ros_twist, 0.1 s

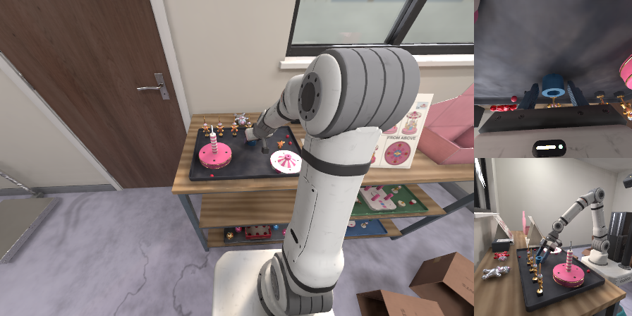R 616 49 29, 56 15 -81, -25 97 1, 58. Base. Camera 5 147 518, 71 -3 -71, -4 -100 0

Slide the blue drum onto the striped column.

twist: {linear: {x: 0.000, y: 0.000, z: 0.000}, angular: {x: 0.00, y: 0.00, z: 0.00}}
gripper: {position: 0.033}
cmd_vel: {linear: {x: 0.000, y: 0.000}, angular: {z: 0.00}}
